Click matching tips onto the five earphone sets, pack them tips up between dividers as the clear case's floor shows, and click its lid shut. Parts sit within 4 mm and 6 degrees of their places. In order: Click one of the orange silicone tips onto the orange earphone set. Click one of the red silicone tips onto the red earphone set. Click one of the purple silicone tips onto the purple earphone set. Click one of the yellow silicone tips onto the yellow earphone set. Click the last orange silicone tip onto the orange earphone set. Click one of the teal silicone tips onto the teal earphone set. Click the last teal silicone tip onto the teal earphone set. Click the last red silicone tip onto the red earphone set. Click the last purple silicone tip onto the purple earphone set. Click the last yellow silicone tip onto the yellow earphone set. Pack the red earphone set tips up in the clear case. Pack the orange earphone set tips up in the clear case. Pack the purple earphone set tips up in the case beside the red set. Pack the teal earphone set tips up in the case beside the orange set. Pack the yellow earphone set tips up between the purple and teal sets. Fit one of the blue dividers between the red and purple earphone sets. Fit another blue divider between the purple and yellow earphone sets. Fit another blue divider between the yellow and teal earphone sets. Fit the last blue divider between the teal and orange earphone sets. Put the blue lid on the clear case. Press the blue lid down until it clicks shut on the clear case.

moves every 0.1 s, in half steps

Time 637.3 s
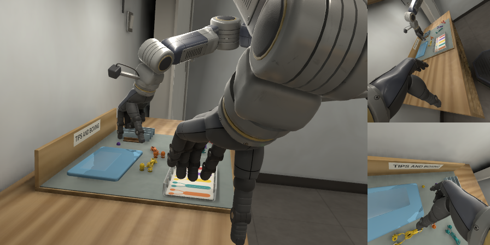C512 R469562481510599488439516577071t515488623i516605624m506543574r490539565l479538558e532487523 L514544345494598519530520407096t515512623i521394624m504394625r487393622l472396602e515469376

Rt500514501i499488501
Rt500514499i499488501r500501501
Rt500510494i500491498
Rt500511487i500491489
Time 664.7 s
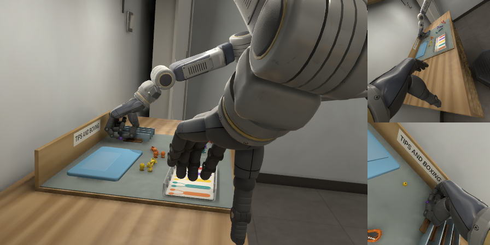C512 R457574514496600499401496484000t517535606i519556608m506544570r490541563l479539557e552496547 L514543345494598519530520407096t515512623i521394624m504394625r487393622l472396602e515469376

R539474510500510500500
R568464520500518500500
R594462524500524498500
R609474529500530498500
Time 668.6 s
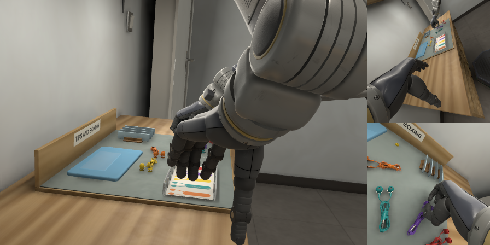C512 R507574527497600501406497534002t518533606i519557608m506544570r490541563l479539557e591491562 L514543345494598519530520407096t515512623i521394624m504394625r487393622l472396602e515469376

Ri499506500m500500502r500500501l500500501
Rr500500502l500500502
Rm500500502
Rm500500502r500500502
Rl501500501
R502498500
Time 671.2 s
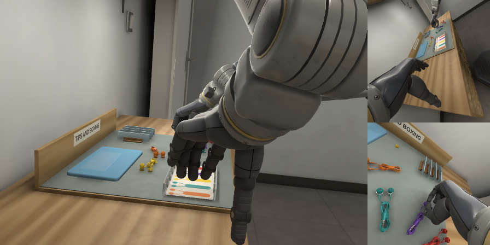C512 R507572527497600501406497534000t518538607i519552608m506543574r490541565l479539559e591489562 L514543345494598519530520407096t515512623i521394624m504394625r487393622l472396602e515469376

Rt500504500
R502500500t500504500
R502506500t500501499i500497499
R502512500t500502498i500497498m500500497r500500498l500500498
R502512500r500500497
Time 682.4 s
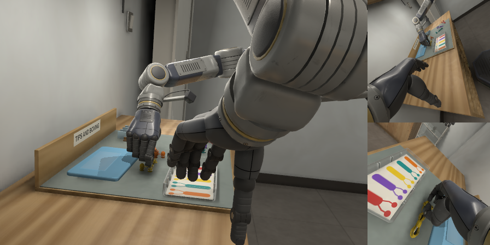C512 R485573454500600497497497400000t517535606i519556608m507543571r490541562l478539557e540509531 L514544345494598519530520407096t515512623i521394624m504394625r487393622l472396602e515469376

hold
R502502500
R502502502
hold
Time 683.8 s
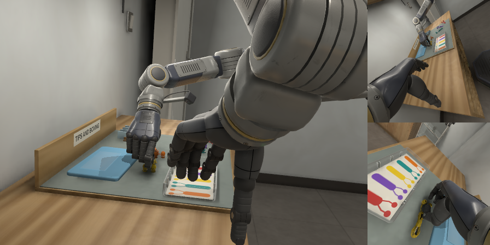C512 R485574454500600497496497400007t517531606i518563608m507543572r490541564l478539558e540510531 L514544345494598519530520407096t515512623i521394624m504394625r487393622l472396602e515469376

Rm499500502l501500501
hold
Rr500499501
R500496502
R498488502
R497486503
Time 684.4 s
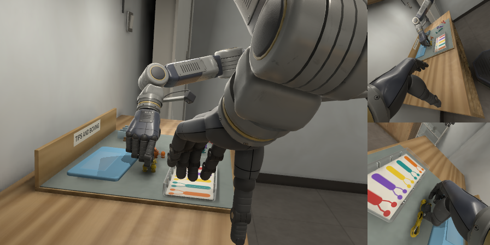C512 R484573454500600497496497400007t517531606i518563608m506543574r490540566l479539559e540509531 L514544345494598519530520407096t515512623i521394624m504394625r487393622l472396602e515469376

R495492503
R494496501
R498498500
hold
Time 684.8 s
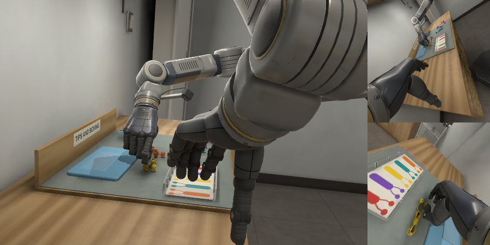C512 R483572454500600497496497400007t517531606i518563608m506543574r490540566l479539559e539509531 L514544345494598519530520407096t515512623i521394624m504394625r487393622l472396602e515469376

hold
hold
hold
R502500502
hold
hold
R502498502
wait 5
R510500500t501504501i501495500
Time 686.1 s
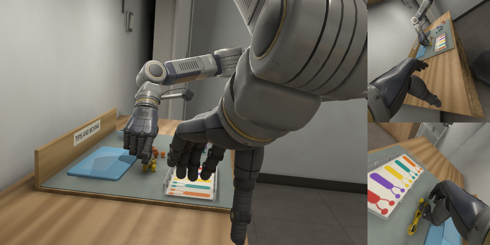C512 R483572454500600497496497400007t517531606i518563608m506543574r490540566l479539559e539509531 L514544345494598519530520407096t515512623i521394624m504394625r487393622l472396602e515469376

R518500498
R522502497i500495500
R518502498t500502500i500495500
R512500499i501495500
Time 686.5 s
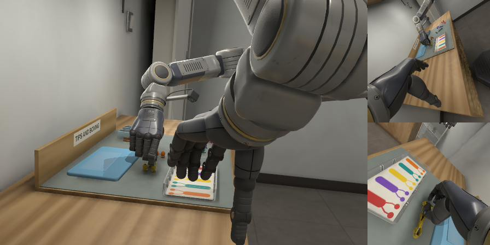C512 R487572454500600497496497400000t518536607i518557608m506543574r490540566l479539559e541509533 L514543345494598519530520407096t515512623i521394624m504394625r487393622l472396602e515469376

Rt500502500i501494500
Rt500502499i501495499
Rt500503499
Rt500503500
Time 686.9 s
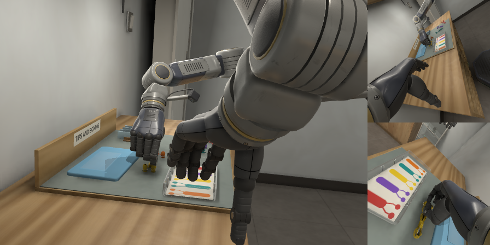C512 R487572454500600497496497400000t518538606i520552608m506543574r490540566l479539559e541509533 L514544345494598519530520407096t515512623i521394624m504394625r487393622l472396602e515469376

Rt500504500
Rt500504500
Rt500501499i500498499
R502500500t500501498i500497498m500500498r500500498l500500498
R502506500m500500497r500500497
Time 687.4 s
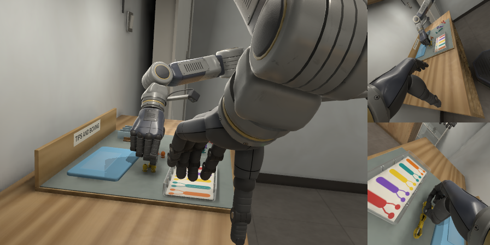C512 R487572454500600497496497400000t517540606i519552608m506543574r490540565l479539559e541509533 L514544345494598519530520407096t515512623i521394624m504394625r487393622l472396602e515469376

R502512500m500500497r500500497l500500497e497500497
R502512502m500500497r500500497
R500512502t501505498i501495498r500501498
R502512502t502512494i502490494m500500498l500501499
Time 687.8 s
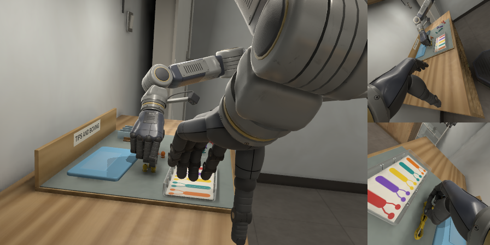C512 R487574453500600497496497400000t517540605i519551606m506543570r490540562l479539556e541509532 L514543345494598519530520407096t515512623i521394624m504394625r487393622l472396602e515469376

Rt503518490i503484490m500500497r500501498l500501498
Rr500500497
Rm500500497r500500497l501501498
Rt503517490i503485490l500500498
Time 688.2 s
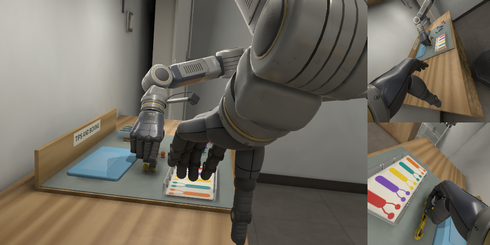C512 R487574453499600497496497400000t517540605i520550606m506543567r490541559l479541554e541509532 L514543345494598519530520407096t515512623i521394624m504394625r487393622l472396602e515469376

R502502502t502511494i502491494m501500500r500500501l501500500
R502494502t501500499i500503499m500499503l500500503
R502490502t500492501i498512501m500500507r500499506l500499504
R502490502t500491501i498513501l500499502
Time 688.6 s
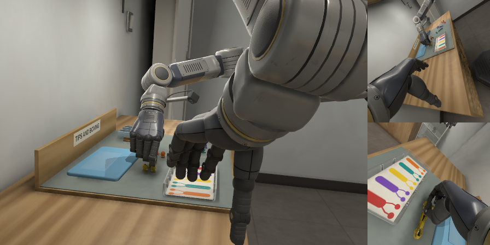C512 R487573454500600497496497400000t518539605i519554606m506543569r491540561l479540556e541509533 L514544345494598519530520407096t515512623i521394624m504394625r487393622l472396602e515469376

Rm500501504l500500502
Rm500500502r500500502l500500502
Rm500500502
Rr499500502
R502496502l500500501
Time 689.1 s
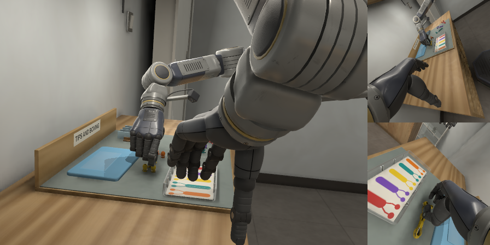C512 R487573454500600497496497400007t517531606i518564607m506543574r490540565l478540558e541509533 L514543345494598519530520407096t515512623i521394624m504394625r487393622l472396602e515469376

R502486502
R502474500
R502474500l501499501
R502478502
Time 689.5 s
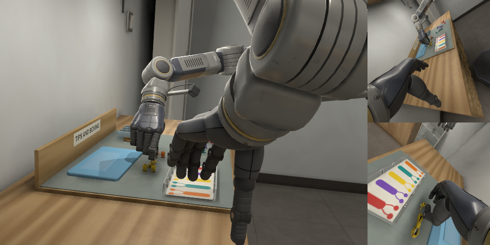C512 R487568454500600497496497400007t517531606i518564607m506543574r490540566l478540559e541507533 L514543345494598519530520407096t515512623i521394624m504394625r487393622l472396602e515469376

R502488502
R502496500
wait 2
Ri500500501
Rt501497505i500502505m500500504
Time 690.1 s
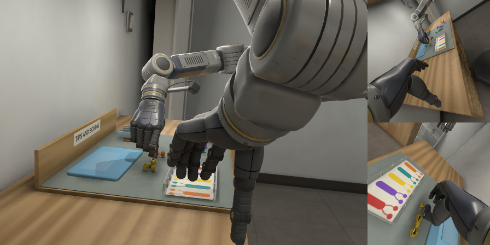C512 R487567454500600497496497400007t517531606i518564608m506543575r490540567l479539560e541506533 L514544345494598519530520407096t515512623i521394624m504394625r487393622l472396602e515469376

Rt501486514i499516515m499505522
Rt500472518i500531517m498528544
Rt499463512i506537510m498552544
Rt498473504i505522502m499552527
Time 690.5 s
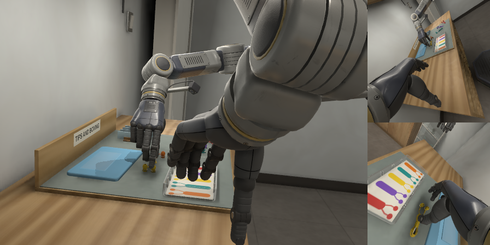C512 R487567454500600497496497400076t517498625i520600626m504579623r490540567l479539560e541506533 L514544345494598519530520407096t515512623i521394624m504394625r487393622l472396602e515469376

Rt498485499i506510499m503536508
Rt498493498i503503499m502518500
Rt499497499i502503499
hold
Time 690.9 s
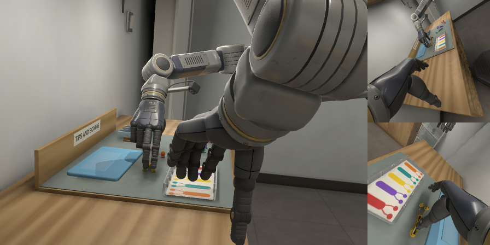C512 R487567454500600497496497400096t515488623i524606624m506606625r490540567l479539560e541506533 L514543345494598519530520407096t515512623i521394624m504394625r487393622l472396602e515469376

hold
R512490516500504500500t500512501i500489501m500492500e509490514
R520484533500510500500t500511501i500485501m500488500e526484533
R526484545500516500500t500514501i500487500m500488500e536486541
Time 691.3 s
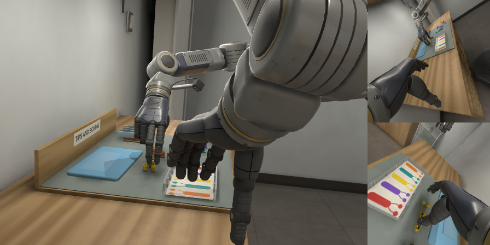C512 R490565458500600497491497400082t515498624i524593625m506597625r490540567l479539560e543504537 L514543345494598519530520407096t515512623i521394624m504394625r487393622l472396602e515469376

R530486551500518498500t500512500i500489500m500488500e543486544
R533488554500520498500t500513500i500488500m500488500
R531492555500524500500t500512500i500487500m500488500
R533496554502526500500t500512500i500488500m500488500
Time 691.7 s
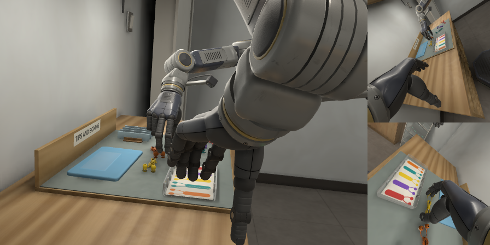C512 R496563470500600497474497403052t515513625i524579625m506582625r490540567l479539560e555501548 L514543345494598519530520407096t515512623i521394624m504394625r487393622l472396602e515469376

R533498554502526500500t500510500i500488500m500488500e558482538
R533498554500526500500t500509500i500495500m500488500e559480534
R533498554500528498500t500508500i500495500m500495500e560482530
R533500554502528498500t500503500i500497500m500495500e559482526
